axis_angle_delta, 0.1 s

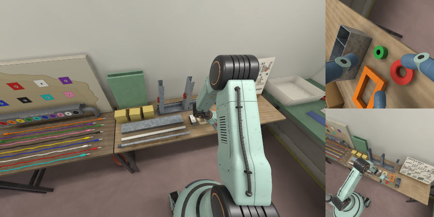R 401 -293 77, -6 -77 -64, 5 64 -77, 62, tips 0 -39 147, 34 20 146, -34 20 146. Base. Head -12 50. Camera 45 194 759, 63 -13 -77, -21 -98 0

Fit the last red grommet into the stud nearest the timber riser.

position: 0.0 -0.2 -0.7; gripper: 6.2; thumb: 0.0 0.0 0.0; index: 0.0 0.0 0.0; middle: 0.0 0.0 0.0
base: 0.0 0.0 0.0
